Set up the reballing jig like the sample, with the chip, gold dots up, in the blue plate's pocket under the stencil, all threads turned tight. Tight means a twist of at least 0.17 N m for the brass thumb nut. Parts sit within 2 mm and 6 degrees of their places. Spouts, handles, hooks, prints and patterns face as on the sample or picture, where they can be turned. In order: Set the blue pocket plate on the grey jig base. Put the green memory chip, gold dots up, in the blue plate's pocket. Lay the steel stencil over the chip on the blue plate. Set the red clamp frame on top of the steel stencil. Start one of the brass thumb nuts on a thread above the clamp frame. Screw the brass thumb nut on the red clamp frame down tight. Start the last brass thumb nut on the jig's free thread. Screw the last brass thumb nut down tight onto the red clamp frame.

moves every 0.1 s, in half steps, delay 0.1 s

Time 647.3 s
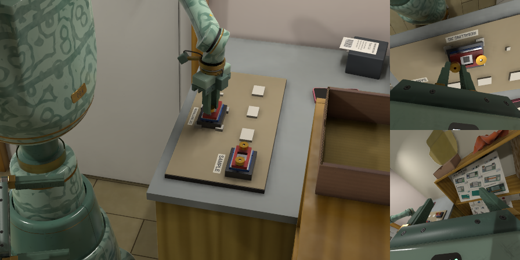C538 R452673416597509522517537409110e345683450 L512753595500600501563499578023e483676656

L500504500
hold
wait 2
L500502500
L500504500
L500506500
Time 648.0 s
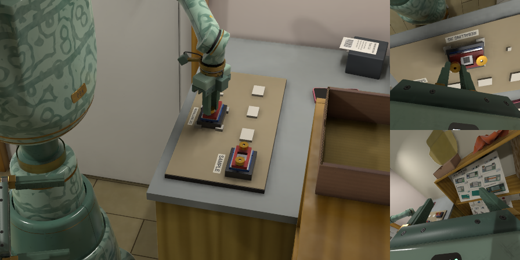C538 R452673416597509522517537409110e345683450 L512754594500600501563499578023e483676655

L499504502
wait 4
L499502502
hold
hold
L499502502501542498500
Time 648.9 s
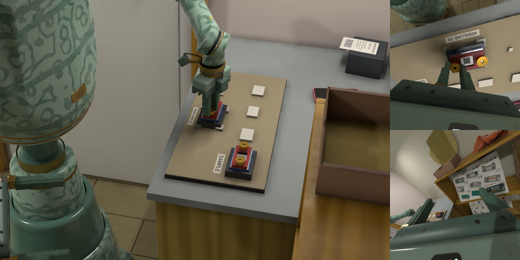C538 R452673415597509522517537409110e345683450 L512754594500600501563499578023e483676655

L499502502501586498500
L499502502500608500500
L499502502500608500500
L499502502500608500500
L501502503500610500500
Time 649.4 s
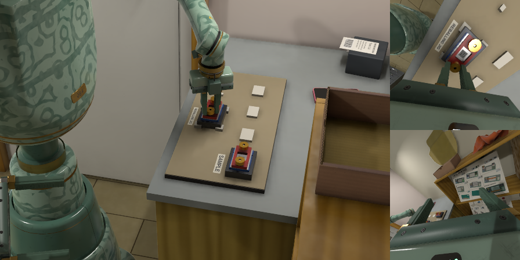C538 R452673415597509522517537409110e345683450 L512754594501600501600499503023e483675655

L501502503501610498500
L501502503501608498500
L501502503500608500500
L503502503500608500500
L503502503501610498500
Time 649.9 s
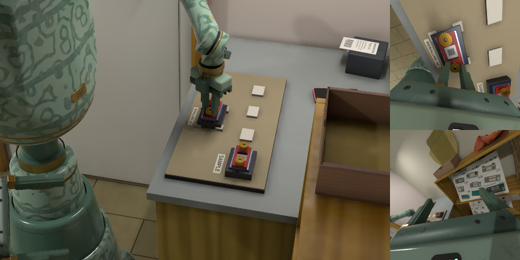C538 R451673415597509522517537409110e345683450 L512755595500600500551500414023e484674655

L503502503501610498500
L504502501501608498500
L504502501501608498500
L504502501500608500497
L504502501500608500500
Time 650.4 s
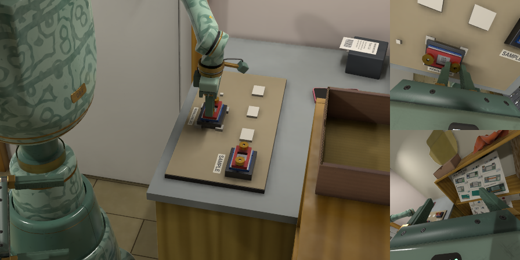C538 R451673416597509522517537409110e345683450 L512755595500600501458501409023e485673655

L502502501498608499500
L503502499498610499500
L503502499498610499500
L503502499498602499500
L503502499500564500500
